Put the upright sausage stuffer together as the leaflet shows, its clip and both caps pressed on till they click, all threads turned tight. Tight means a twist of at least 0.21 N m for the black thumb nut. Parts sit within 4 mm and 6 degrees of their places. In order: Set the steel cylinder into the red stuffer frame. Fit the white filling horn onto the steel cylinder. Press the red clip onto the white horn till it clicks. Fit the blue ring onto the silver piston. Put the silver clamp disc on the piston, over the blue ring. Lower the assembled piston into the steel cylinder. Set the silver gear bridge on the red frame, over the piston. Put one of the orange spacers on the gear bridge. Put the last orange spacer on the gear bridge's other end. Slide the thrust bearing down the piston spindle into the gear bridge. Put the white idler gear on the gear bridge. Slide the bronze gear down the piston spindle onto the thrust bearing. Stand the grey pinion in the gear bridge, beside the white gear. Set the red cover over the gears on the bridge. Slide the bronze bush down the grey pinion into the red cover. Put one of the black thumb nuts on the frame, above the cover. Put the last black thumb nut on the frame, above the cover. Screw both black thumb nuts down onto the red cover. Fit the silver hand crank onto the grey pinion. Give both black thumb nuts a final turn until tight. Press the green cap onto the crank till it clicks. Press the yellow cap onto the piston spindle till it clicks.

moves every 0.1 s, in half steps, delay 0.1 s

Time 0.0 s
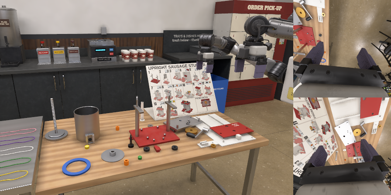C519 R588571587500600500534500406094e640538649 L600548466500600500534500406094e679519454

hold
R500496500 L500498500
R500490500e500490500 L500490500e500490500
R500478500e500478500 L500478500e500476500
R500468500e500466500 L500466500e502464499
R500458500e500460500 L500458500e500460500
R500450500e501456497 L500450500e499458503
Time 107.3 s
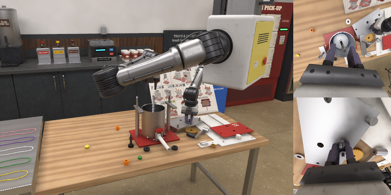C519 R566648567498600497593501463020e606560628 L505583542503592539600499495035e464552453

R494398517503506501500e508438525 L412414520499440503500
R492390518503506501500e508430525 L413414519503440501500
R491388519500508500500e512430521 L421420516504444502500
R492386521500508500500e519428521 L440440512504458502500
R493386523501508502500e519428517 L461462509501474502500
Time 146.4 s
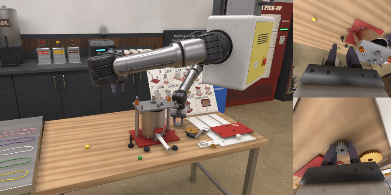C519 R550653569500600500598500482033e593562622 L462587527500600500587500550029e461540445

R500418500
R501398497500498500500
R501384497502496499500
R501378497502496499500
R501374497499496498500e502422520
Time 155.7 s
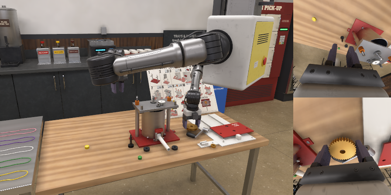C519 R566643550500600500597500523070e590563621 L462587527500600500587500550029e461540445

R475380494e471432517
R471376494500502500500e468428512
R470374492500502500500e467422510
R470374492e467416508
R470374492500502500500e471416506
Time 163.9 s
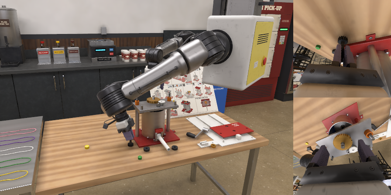C519 R509587547499600499599501512082e561527610 L479643507533594491525500597010e471565437

R505486618e565484555 L493416460502530503500
R505500615e560488546 L499408447502542503500
R506512608502500499500 L510404446501552502500
R505516583 L529400462499556503500
R503510552 L546400484498556501500
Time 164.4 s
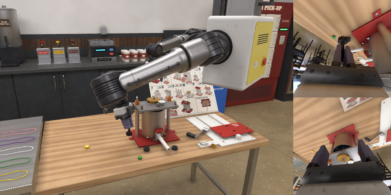C519 R511585579500600499599500511082e579524624 L480618495525595483557500582010e468549425

R500506523 L563408509497552499500
L573416529496546498500
L576426543496540498500
L575434553498536497500e479496594
L571444565498530497500
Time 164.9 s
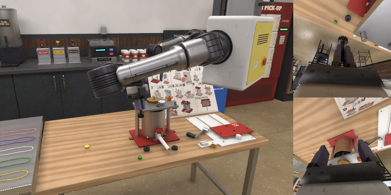C519 R511587584500600500599500511082e580525625 L495598499516595473584501554010e465546434

L567452574496524498500e485486625
R501500502 L562462582497518499500e492476632
L554472580499514498500e499468621
L539486563e503472589
L522494541e505478555
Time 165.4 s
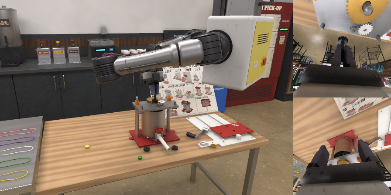C519 R511587584500600500599500511082e580525625 L512586518511594468594501535010e461542465

L508500518
L503500505
hold
hold
L500504500
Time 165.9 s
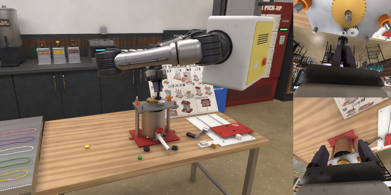C519 R511587584500600500599500511082e580525625 L515585524512594468594500534010e462539472

L501512497
L502520496
L502524496498502501500
L501522497
L500518500500500500500
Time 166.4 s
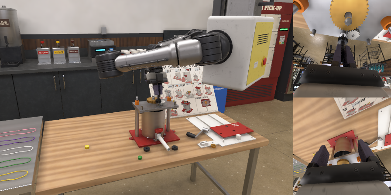C519 R511587584500600500599500511082e580525625 L515590523511594467594500534010e462542472

L500516500
L500514500
L500512500
L498506501
hold
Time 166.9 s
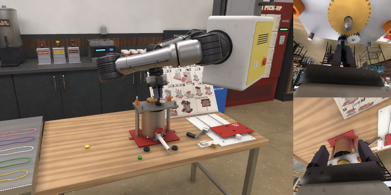C519 R511587584500600500599500511082e580525625 L515594523512594468594500534010e463544472

hold
L500500500
hold
L500500500500500500510
L500500500500500500509
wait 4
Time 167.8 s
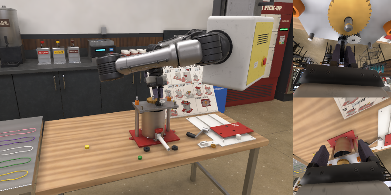C519 R511587584500600500599500511082e580525625 L515594523512594468594500534019e463544472

hold
hold
L500488500
L500474500
L498452501
L500438500
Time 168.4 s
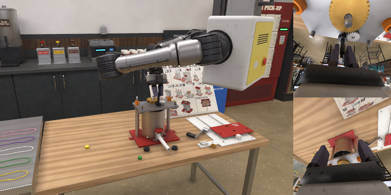C519 R511587584500600500599500511082e580525625 L515588523512594468594500534019e462541472

L500444500
L500462500
L500482500
L500494500
hold
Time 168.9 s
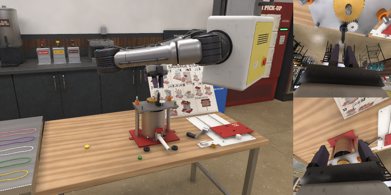C519 R511587584500600500599500511082e580525625 L515579523512594468594500534019e462537472

hold
R501500497 L502500499 B499500498
B499500493
B500500485
B501500476
B500500468
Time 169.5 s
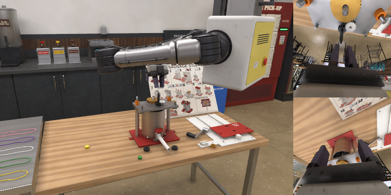C519 R515587587500600500600500507082e585525626 L517579526510594467595500530019e461537478

B499500461
B500500454
L500500500 B501500447
B500500440
B499500434
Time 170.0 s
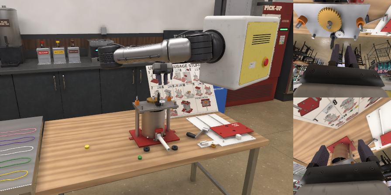C519 R532586600499600500599501490082e609525626 L523579540504594466599500513019e460537502

B500500430
B500500425
B500500421
B500500418
B500500416
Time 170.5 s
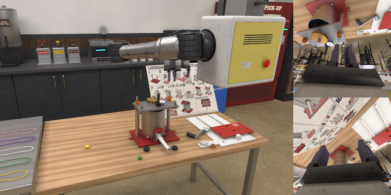C519 R561587613499600500594501466082e637525621 L537579557496594466599500488019e465537532

B500500415
B500500415
R500500500 B500500415
B500500416
B500500418
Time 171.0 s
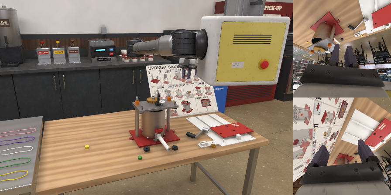C519 R600587619499600500579501438082e675525602 L560579573486594469591500458019e484537571

B500500420
B500500423
B500500427
B500500431
B500500437
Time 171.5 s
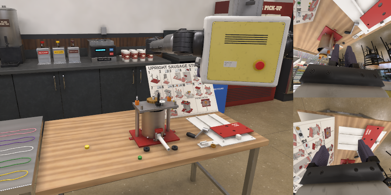C519 R635586613499600500558501419082e703525576 L584579580477594474575500434019e511537600

B500500444
B500500450
B500500458
B500500465
B500500473
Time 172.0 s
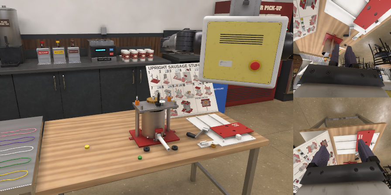C519 R657587605500600500542501409082e717525554 L600579581473594479562500421019e534537616

B500500480
B500500488
hold
hold
hold
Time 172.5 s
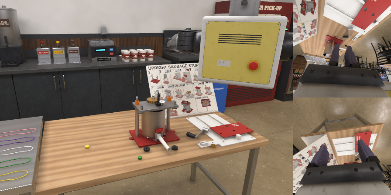C519 R662587601500600500537500407082e721525546 L605579581472594480558500418019e541537620

hold
hold
R495508487500500500460 L502514496499502498481
R489518469503500501460 L508532493499504494500
R479534440505500501460 L512562486497506488500
R473548418506500503500 L518584480497506483500
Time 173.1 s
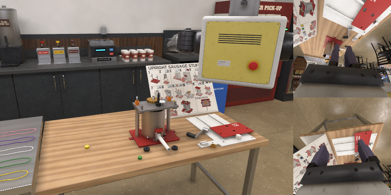C519 R661588599499600501538501407082e721526545 L605582581473594480557499418019e542539619

R466556404506500503460 L519600477495508480500
R465556402506502503460 L521604476497510479500
R463558401506502503460e512538481 L522606478498510478500
R464558400506500503460e506546483 L522606478498510478500
R463558399506500503461e503556482 L522606478498510478500
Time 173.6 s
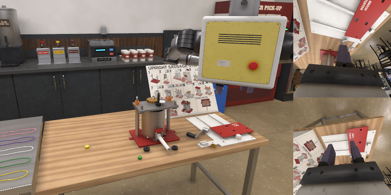C519 R653602575497600508536508407039e726535539 L611608575488597479549487414000e540555615

R464558400506500503500 L521604476498510478500
R465560402509500504500 L521602476498510478500
R465562405509502504500 L520594479499510479500
R467570408508502502500 L517570485500506484500
R469576416508500502500 L508544490501504490500
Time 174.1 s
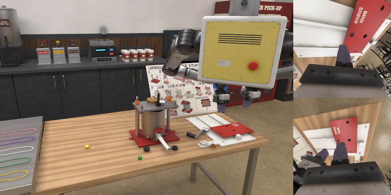C519 R642619546494599516535517408000e724558532 L617637569506597477536477410000e540572606

R472584428509500504500 L503520498
R479584440508500505500 L502508499
R486568457505500501500
R492544475503500501500
R495520491
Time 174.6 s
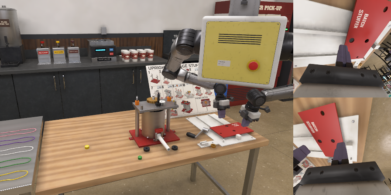C519 R637639530492597522535524409000e720575523 L618641568508597477534476409000e540574605

R499506498
hold
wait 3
L501500502
R501500502
hold
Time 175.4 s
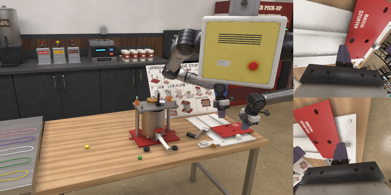C519 R636641530492597522535524409000e720576522 L618641568508597478534476409000e540574605

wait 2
R500504500 L500502500
R499510498 L500506500
R497520499e494506501 L502518499
R497530502e491510501 L501530497499498498500
R496538505503500501500e490514499 L501538495
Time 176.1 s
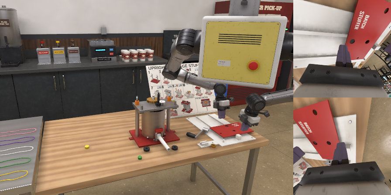C519 R636643530492597522535524409000e719576522 L618642568508597478534476409000e540574605

R497540506 L502540492
R499536505500500500500 L502534492
R499528505 L501528495
R498518504 L501518497
R499510505 L502510496
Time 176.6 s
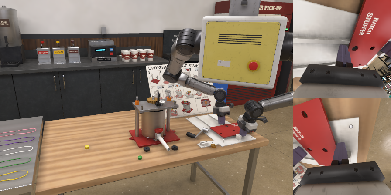C519 R636652531492597523534524409000e716580522 L618652566509597477535475410000e541579602

R500504507 L503510494
R498500508 L505510488
R498498508 L507510484
R500498507 L507510480
R499498503 L508510479
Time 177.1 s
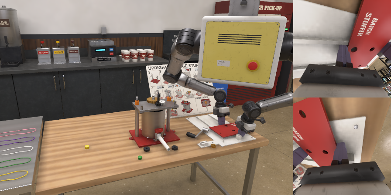C519 R634654534491597523535524409000e715580523 L618652566510597478535476410000e542580601

R500500504 L509510476
hold
hold
R500496504 L509506476
R500490504 L509500476
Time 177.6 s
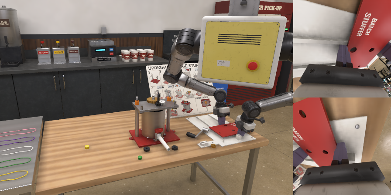C519 R634654534492597522535523409000e715580523 L618652566509597479536478409000e542580601

R500482504 L509492476
R500472507 L508478482
R501464518504498502500 L506464490496498500500
R504456523504494502500 L506456494497494499500
R515450529504486500500 L510450494496486498500
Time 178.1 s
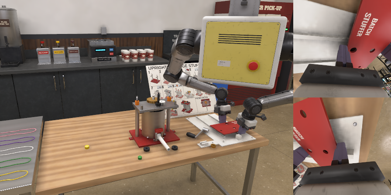C519 R636647534491597521537523410000e718576524 L619646566509598480538478410000e542578603

R522444533504478500500 L510444494495480496500
R529440541504472502500e535420528 L512440497494474497500
R534436545504470502500e537408527 L515438498495470499500
R535436547504468502500 L518436499496468498500
R534436545504468502500 L519436496495470496500
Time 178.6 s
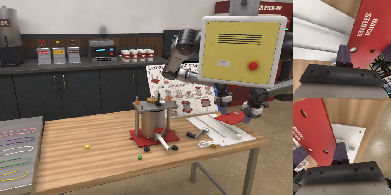C519 R644632541487597518558522422000e726556530 L621631568514598483559478422000e539574605

R529436546504468502500 L519434496495470496500
R529436546504468502500e526414501 L520434495495468496500
R529436546504468502500e526424489 L522434494496468498500
R528436544504468502500e521426488 L524436493496470498500
R527436547505468501500e516428488 L526436494495470496500
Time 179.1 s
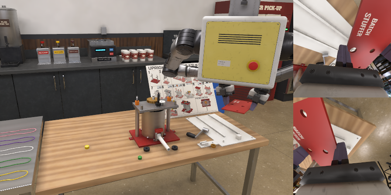C519 R653617549482597513576522439000e733537530 L623617569518598487577478440000e539571607

R526436548505468501500e516436484 L528434497495468496500
R525434546504468502500e513438483 L529434494495468496500e520498507
R524436544504468502500 L531434493495468496500e533484508
R521436543504468502500 L532434495495468496500
R521438543504468502500 L536434498497470495500
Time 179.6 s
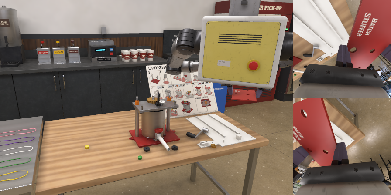C519 R662601559479598507591522464000e737518526 L628601569521597493591477466000e545568609

R520436542504468502500 L537434497497470495500
R519438540505468504500 L539436496497468495500
R520442537503468505500 L540440493497468495500
R520448530502468503500 L545446490497470495500
R522460517502472503500 L548458483497472495500
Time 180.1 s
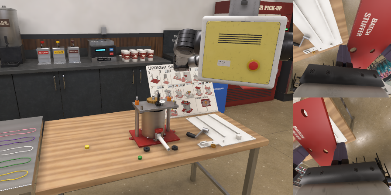C519 R670586569478597501597522492000e737506522 L634586569523597499597477493000e556563611

R518474508502476503500 L545470478497476495500
R512488500502484503500 L539482479499484494500
R504496495502490503500 L529490485499490494500e531490498
L521496492e517488502
hold
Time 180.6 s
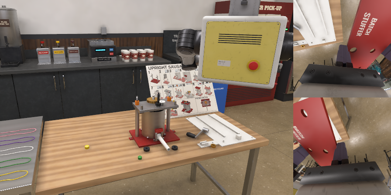C519 R677581570478598497597522508000e739504518 L641581564523597503597477509000e569561610

hold
hold
B500500501
B500500503
B500500505
B500500508
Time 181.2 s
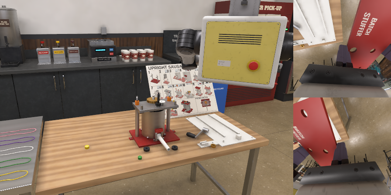C519 R676581571478598497597522509000e739504518 L641581564523597503597477509000e569561611

B500500510
B500500512
B500500514
B500500516
B500500517
